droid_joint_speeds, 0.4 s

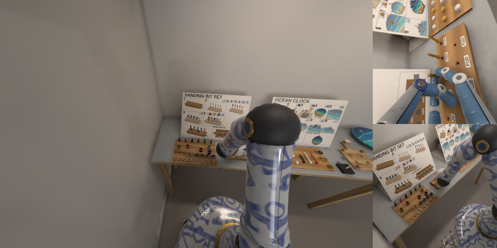R joints -26 29 -3 133 -109 46 -22, 528 11 910, 67 -47 -58, -49 30 -82, 16, tips 0 28 100, 9 4 148, -9 3 147. Torso joints 516. Base. Camera 15 180 1541, 64 25 -72, 36 -93 0

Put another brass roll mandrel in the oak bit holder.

[0.00, 0.00, 0.00, 0.00, 0.00, 0.00, 0.00, 0.83, 0.000, -0.003, -0.002, 0.020, 0.009, 0.004, -0.018, 0.009, 0.004, 0.000, 0.000, 0.000, 0.000]
